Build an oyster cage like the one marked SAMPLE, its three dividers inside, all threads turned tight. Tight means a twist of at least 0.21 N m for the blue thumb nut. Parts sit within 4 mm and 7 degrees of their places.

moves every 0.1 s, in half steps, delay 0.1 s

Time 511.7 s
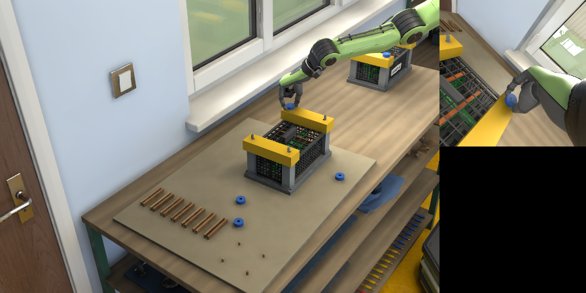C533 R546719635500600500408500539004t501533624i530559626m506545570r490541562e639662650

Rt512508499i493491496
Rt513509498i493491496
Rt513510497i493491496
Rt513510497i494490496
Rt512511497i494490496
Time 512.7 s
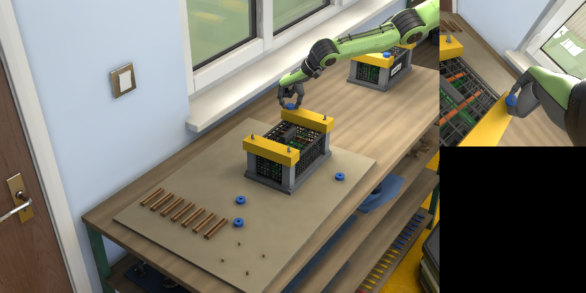C533 R546719635500600500408500539016t511525624i519567626m506545570r490541562e639662650

Rt491501500i508498500
Rt488506500i512495500
Rt489507500i510493500
Rt496508500i504493499
Rt504510500i497490499
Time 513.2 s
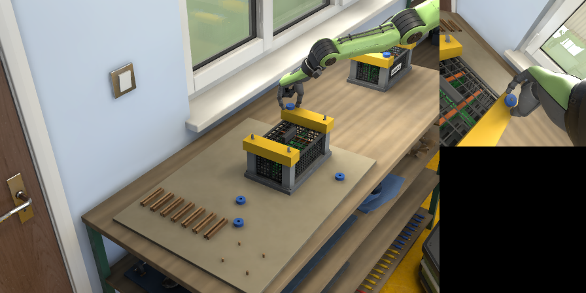C533 R546719635500600500408500539010t498529624i532563626m506545570r490541562e639662650

Rt510513499i493487497
Rt511508500
Ri494491497
Rt511507500
Rt511508499i494491497
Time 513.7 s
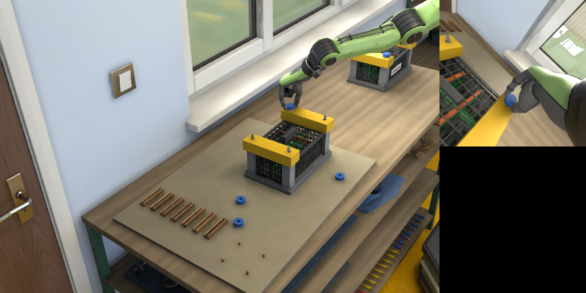C533 R546719635500600500408500539005t501532625i529559626m506545570r490541562e639662650

hold
Rt512508499
Ri494491496
hold
hold
Rt510511498
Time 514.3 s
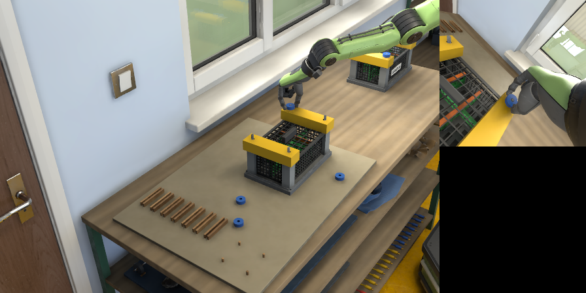C533 R546719635500600500408500539007t501531624i526561626m506545570r490541562e639662650

Rt507507499i499494498
Rt503499500i502501499
Rt501496501i503504500
Rt503495500i499505500
Rt506495500i494505500
Rt510495500i490505500
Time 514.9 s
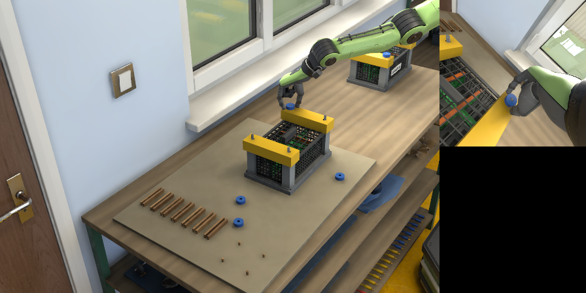C533 R546719636500600500408500539014t504526624i526566626m506545570r490541562e639662650

Rt511496500i490503500
Rt499501500i501500500
Rt501501500i498501500m500499503r500499502
Rt503500500i497501500m500499504r500499504
Rt505498500i496502500
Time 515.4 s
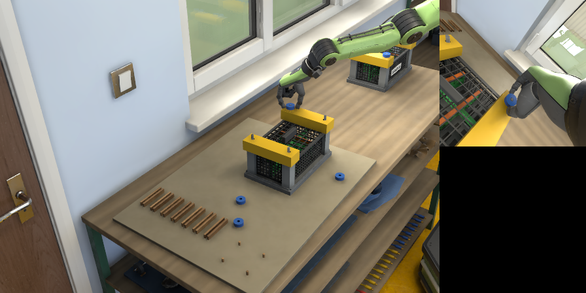C533 R546719636500600500408500539018t512524624i517570626m506544573r490540564e639662650

Rt503495500i498505500
Ri499504500m500500501
hold
Rt500499500
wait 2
Rt500502500i500497500
Rt500505500i500494500
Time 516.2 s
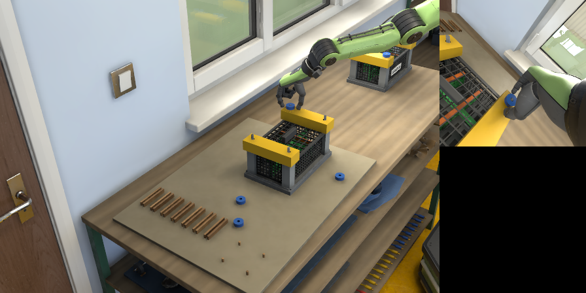C533 R546719635500600500408500539024t515519624i515574626m506544574r490540566e639662650

Rt500505500i500494500
Rt500505500i500494500
Rt500504500i500494500
Rt500504500i500494500
Rt500501500i500496499
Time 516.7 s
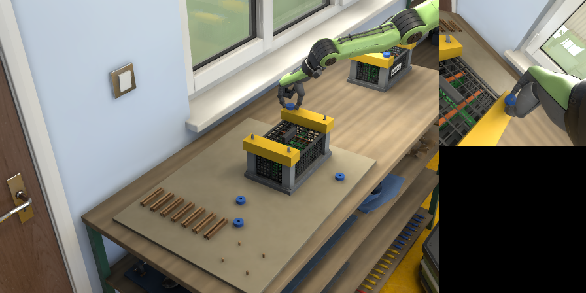C533 R546719635500600500408500539014t515525625i515566626m506544574r490540566e639662650

Rt500505499i501493498m500500499r500500499
Rt501510497i502489496m500500497r500500497
Rt501511497i502487496
Rt501512497m500500497r500500497
Rm500500497r500500497
Rm500500497
Rm500500497r500500497
hold
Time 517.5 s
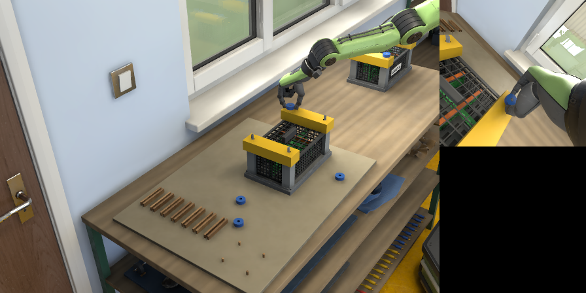C533 R546719635500600500408500539013t515526624i516565625m507544568r490540560e639662650

Rm500500497r500501497
hold
Rm500500497r500501498
hold
hold
Rm500501498r500501499
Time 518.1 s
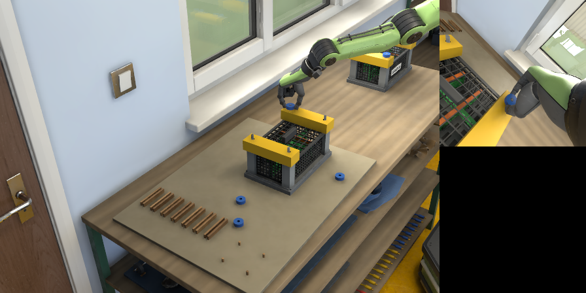C533 R546719635500600500408500539013t515526624i516565625m507545563r490542556e639662650

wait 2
Rt501509498i501491498m500500501r500500501
Rt500498500i500502500m500499503r500499502
Rt499495500i501505500r500499503
Rt494496500i505503500m500500503
Rt488501500i511499500m500500502r500500502
Rt485506500i515494500m500500502r500500502
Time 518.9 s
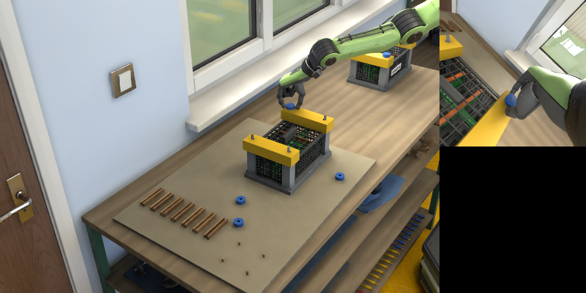C533 R546719635500600500408500539019t509523624i521569626m507544566r490542559e639662650

Rt487508500i512492500m500500502
Rt496509500i505491499
Rt505511500i497489498r500499501
Rt510513499i492488497m500500501
Rt511508500r500500501
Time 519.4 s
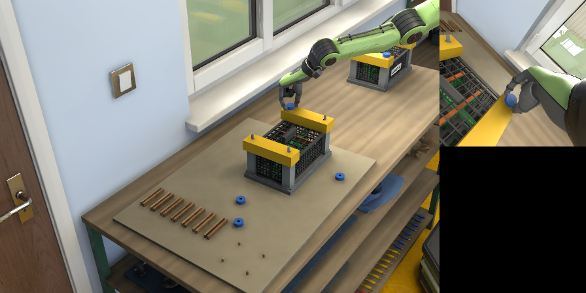C533 R546719635500600500408500539002t500534624i531558625m507544569r490541561e639662650

Rt511507499i494492497m500500501
Ri494492497
Rt512507498i493492496
Rt514507498i493493496
Rt516507498i493493496r500500501
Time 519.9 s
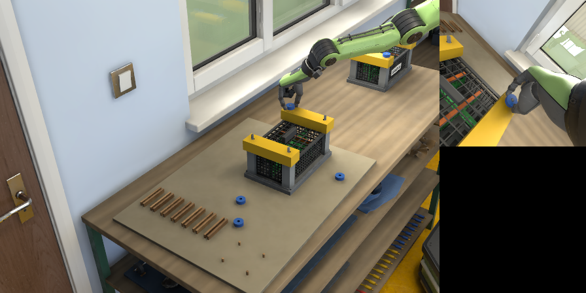C533 R546719635500600500408500539005t501532623i525560625m507544569r490541562e639662650

Rt517508498i493492497
Rt517510498i493491497m500500501
hold
Rt513498501i496502500
Rt513495501i496505500
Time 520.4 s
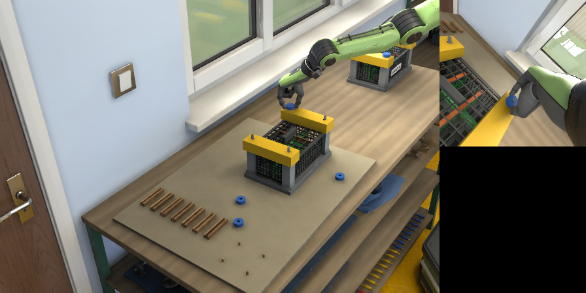C533 R546719635500600500408500539012t505527624i517564625m507544570r490541563e639662650

Rt512495501i497506500
Rt502497500i502504500
Rt491500500i509501500
Rt484504500i515496500
Rt483508500i515492500
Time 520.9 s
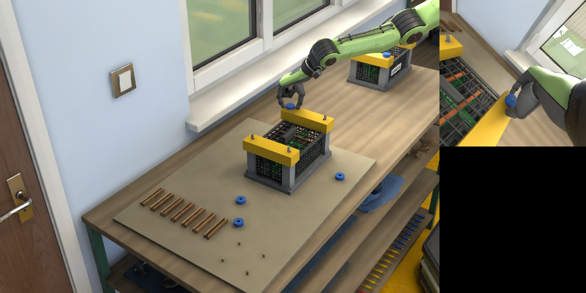C533 R546719635500600500408500539018t507523625i524568626m507544570r490541563e639662650

Rt491509499i509491499
Rt501511499i500490498
Rt509513499i494488497
Rt510512499i492488497
Rt510507500i493491498
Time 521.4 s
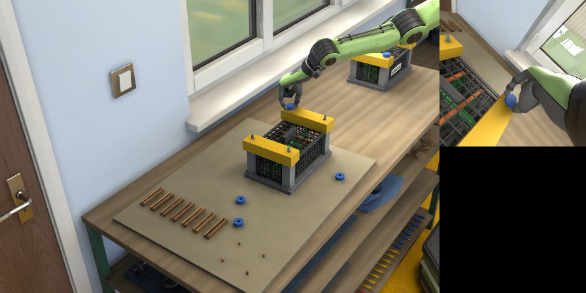C533 R546719635500600500408500539002t500534624i530558625m507544570r490541563e639662650

Rt511506499i494492497
Rt512506498i494492496
Rt513507498i493492496
Rt514507498i492492496
Rt515508498i492492497
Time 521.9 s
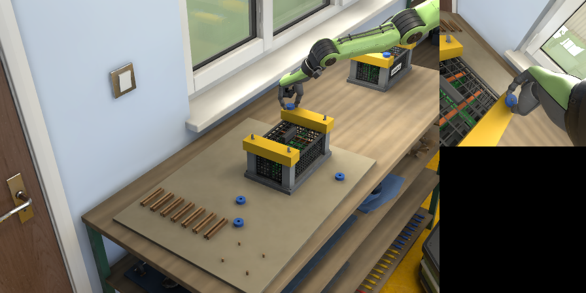C533 R546719635500600500408500539006t502531623i524561625m507544570r490541563e639662650

Rt516509498i493491497
Ri495490497
Rt516511498
Rt513507499i498493498
Rt513499500i498501499
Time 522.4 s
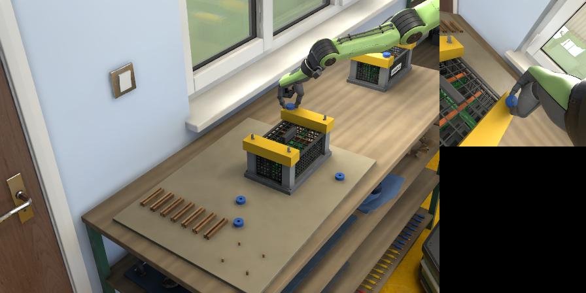C533 R546719635500600500408500538011t505528623i517564626m507544570r490541563e639662650

Rt512494501i497506500
hold
Rt501496500
Ri500501500
Rt498499500i501501500
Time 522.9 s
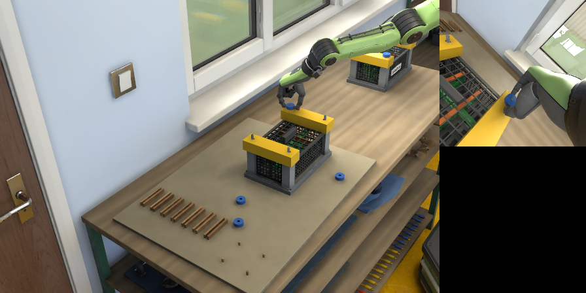C533 R546719636500600500408500539020t516521624i515569626m507544570r490541563e639662650

Rt500501500i499500500
Rt500501500i500501500m500500502r500500501
Rt499501500i500501500m500499504r500499503
Rr500499503
Rt499497500i500504500
Rt500497500
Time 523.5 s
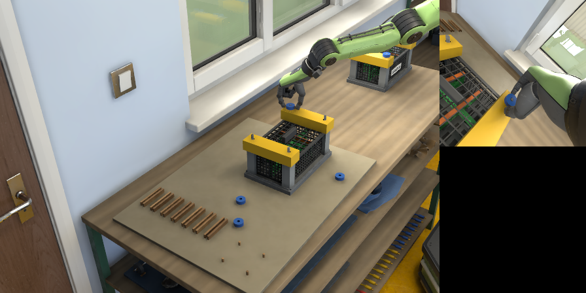C533 R546719636500600500408500539020t515522624i515571626m507543574r490540566e639662650

hold
hold
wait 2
Rt500505500i500494500
hold
Rt500505500i500493499
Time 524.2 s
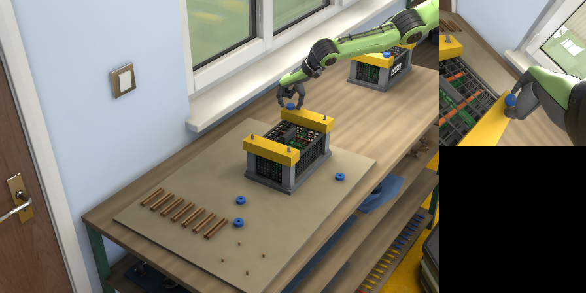C533 R546719635500600500408500539019t515523624i515570626m507543574r490540566e639662650

Rt500504500i500493499
Rt500503500i500494500
Rt500504500i500501500
Rt500503499i501497499
Rt500507498i501493498m500500498r500500498
Rt501510497i502488497m500500497r500500497
Rm500500497r500500497
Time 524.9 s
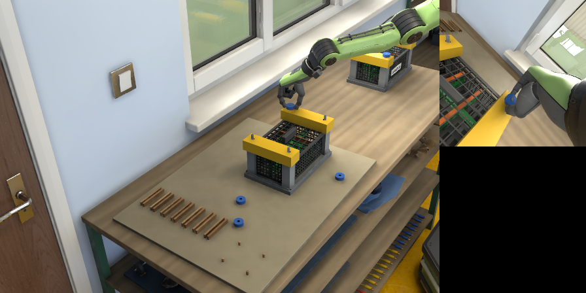C533 R546719635500600500408500539013t515527624i515566625m507543573r490540564e639662650

Rt501510498m500500497r500500497
Rm500500497r500500497
Rt500510498m500500497r500500497
Rm500500497r500500497
hold
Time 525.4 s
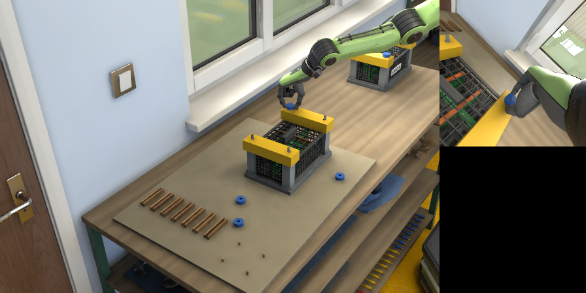C533 R546719636500600500408500540013t516527624i516566625m507543568r490540559e639662650

Rm500500497r500501497
hold
Rm500500497
Rm500501498r500501499
hold
hold
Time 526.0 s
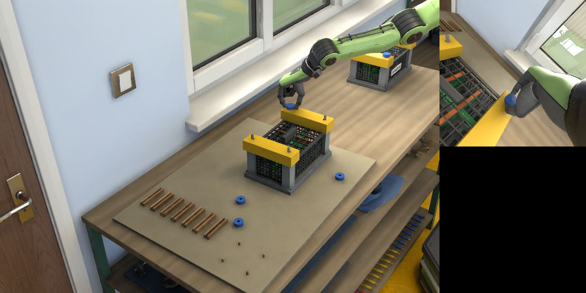C533 R546719636500600500408500540013t516527624i516566625m507544563r490542556e639662650

Rt501507498i501493498m500499501r500499501
Rt500496500i500504500m500499503r500499502
Rt498495500i501505500r500499503
Rt493497500i507503500m500500503
Rt487502500i513498500r500500502
Rt485507500i515493500m500500502r500500502
Rt489509500i510492500m500500502
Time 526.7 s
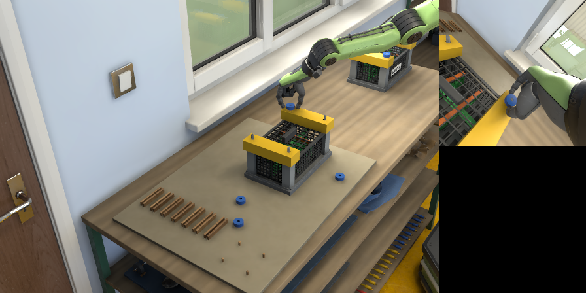C533 R546719635500600500408500539016t506524624i526568625m507543567r490541560e639662650

Rt497509500i502491499r500500502
Rt506511500i495489498
Rt510512499i493488497m500500501
Rt511508499i494491497
Rt511507499i494491497
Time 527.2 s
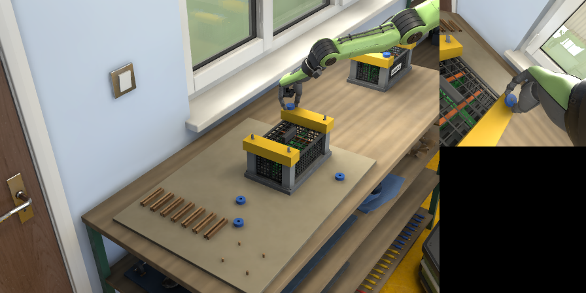C533 R546719635500600500408500539003t501533624i530559625m507543570r490541562e639662650

Rt511507499i493492497
Rt512508498i493492496m500500501
Rt513508498i492492496
Rt515509497i493492496r500499501
Rt515509497i493491496
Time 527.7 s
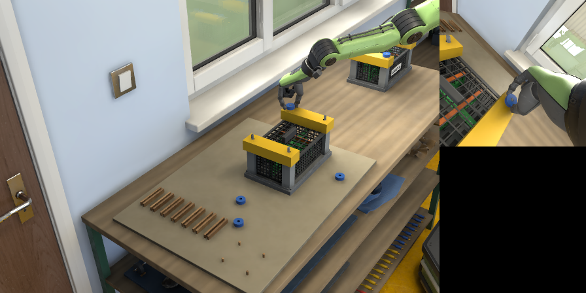C533 R546719635500600500408500539007t503531624i524562625m507543571r490541562e639662650

Rt516510497i495490497
Ri496489497
Rt512498501i496502500
Rt512495501i497505500
Rt510496501i498506500
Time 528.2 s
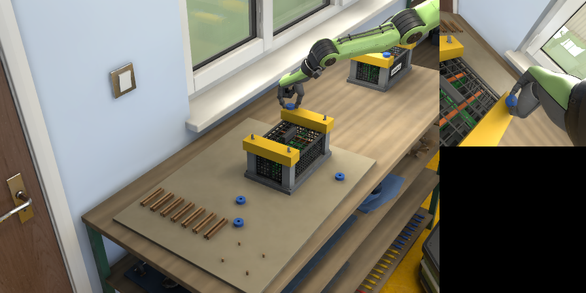C533 R546719635500600500408500539015t511525624i516566625m507543571r490540563e639662650

Rt498497500i503503500
Rt488500500i510500500
Rt483505500i515495500
Rt485508500i515492500
Rt493509499i507491499
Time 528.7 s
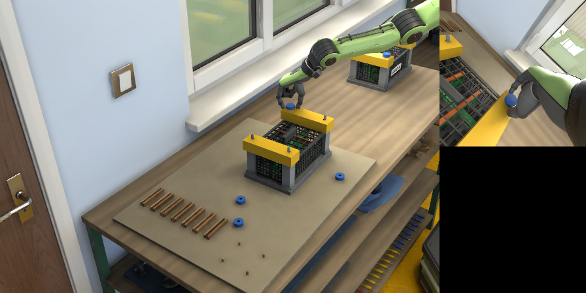C533 R546719635500600500408500539015t503525625i528567626m507543571r490540563e639662650

Rt503511499i498489498
Rt509513499i493488497
Rt511508500i493490498
Rt511508499i494491497
Ri494491497
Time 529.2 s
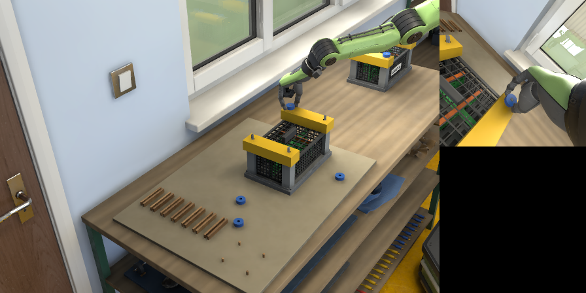C533 R546719636500600500408500539004t501533625i530560626m507543571r490540563e639662650

Rt511508498i493491496
Rt513508498i493492496
Rt514508498i492492496
Rt515509497i493491496
Rt516510497i494490496
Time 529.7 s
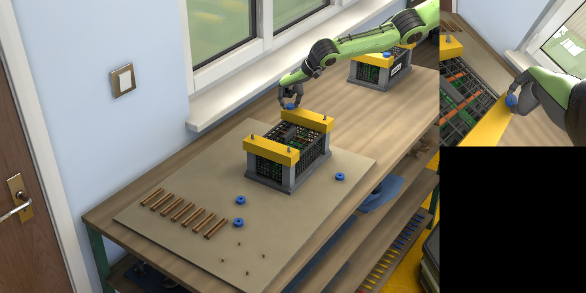C533 R546719635500600500408500539007t504530624i522563625m507543571r490540563e639662650

Ri495490497
Rt511511498
Rt511506499i498494498
Rt511498500i498502499
Rt511494501i498506500
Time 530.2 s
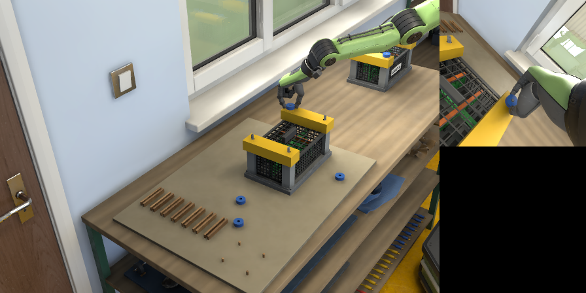C533 R546719635500600500408500539012t507527624i516565625m507543571r490540563e639662650

hold
hold
Rt500499500i501501500
Rt499500500
Rt499500500i499500500
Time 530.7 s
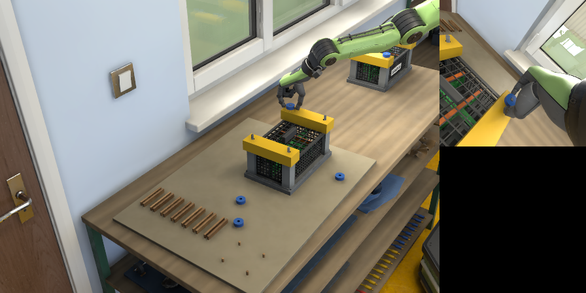C533 R546719635500600500408500539020t517522624i515570625m507543571r490540563e639662650

Ri500501500m500500502r500500502
Rt499501500m499500502r500500503
Rm499500502
R500494500m500500502
R500482500e500486500
R500470500e500470500
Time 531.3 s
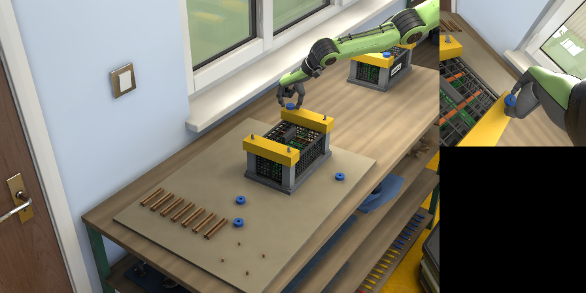C533 R546718635500600500408500539019t515523624i515571625m506543574r490540566e639661651

R500466498e500466500
R502480499e500480500
Re500492500
hold
hold
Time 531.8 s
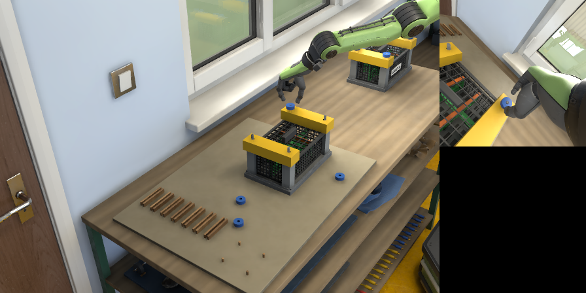C533 R546713635500600500408500539019t515523624i515571625m507543574r490540566e639657650

R500498500
hold
B505500500
B519500500
B534500499
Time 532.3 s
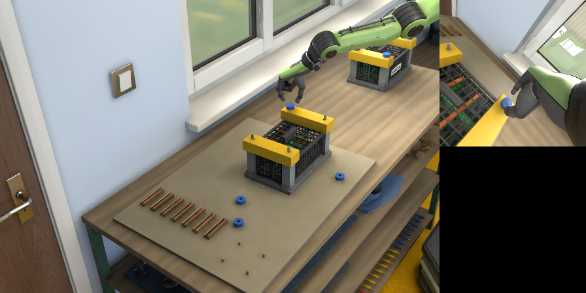C533 R545712634499600500408500539019t515523624i515571625m507543574r490540566e638657648

B543500499
B541500499
B529500499
hold
hold
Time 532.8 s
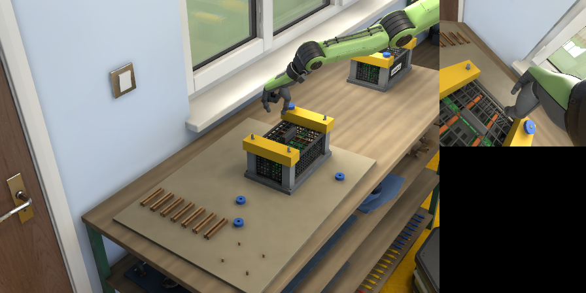C533 R533714620500600501408500540019t515523624i515571625m507543574r490540566e627657636

hold
hold
hold
hold
hold
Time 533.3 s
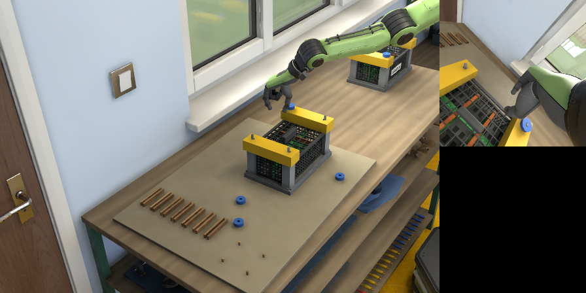C533 R534713621500600500408500540019t515523624i515571625m507543574r490540566e627657636

hold
hold
hold
R499498477493506502500t500497500i500502500
R503494455485512504500t500493500i500506500
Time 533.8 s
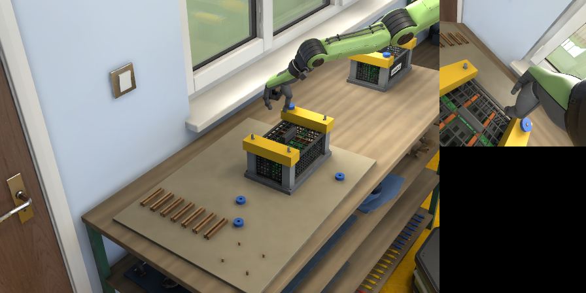C533 R534713620499600498409500541020t515522624i515572625m507543574r490540566e628657636

R507492430474518506500
R509494414467522508500
R509496403465522510500
R511498402465520508500
R515500403470514505500
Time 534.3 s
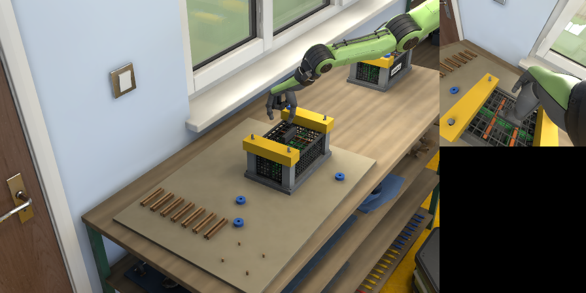C533 R536711597490595472417508556029t515516624i515577625m507543574r490540566e630659628

R523498405477504503500
R537498408489486502500
R549500415504470501500
R564506433516458502500
R571514453524450504500
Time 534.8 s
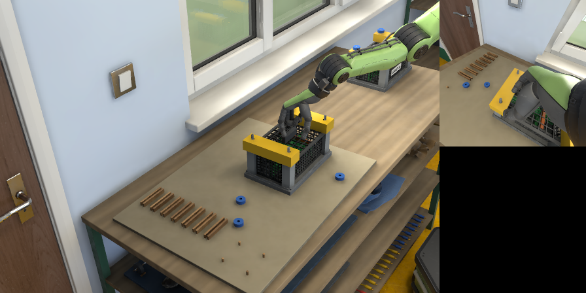C533 R547711575494594466410509542029t515516624i515577625m507543574r490540566e636665622

R578532482530450503500
R580544501530452503500
R582550518528458503500
R580548526526462502500
R577542529522468501500
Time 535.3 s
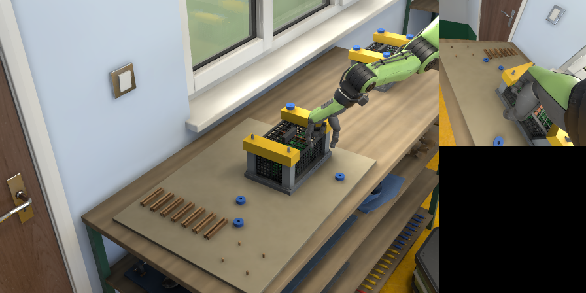C533 R568722577500599490400500503029t515516624i515577625m507543574r490540566e647680632

R570532527516474502500
R556526522512482501500
R541518516508486500500
R521510505
R508504500502498499500
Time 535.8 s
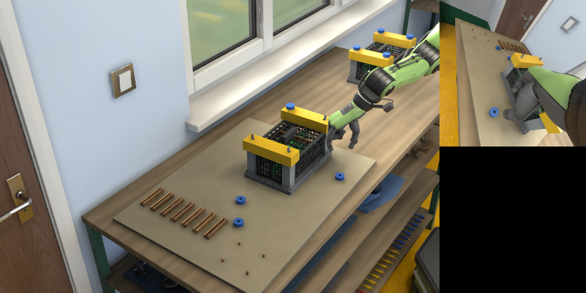C533 R580728583499600500401499487029t515516624i515577625m507543574r490540566e655686641

hold
hold
hold
hold
R500504500
R500514498e500514500
